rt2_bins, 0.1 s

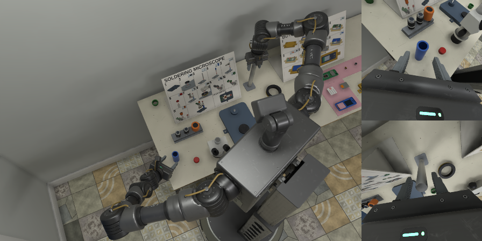R 442 -485 197, 0 -1 -100, -51 -86 1, 50. L 410 192 100, 20 -76 -62, -97 -26 1, 59. Base. Camera -78 464 1704, 34 -27 -90, -70 -71 -6

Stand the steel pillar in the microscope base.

0 128 128 128 128 128 128 140 128 128 128 128 128 128 117 128 128 128
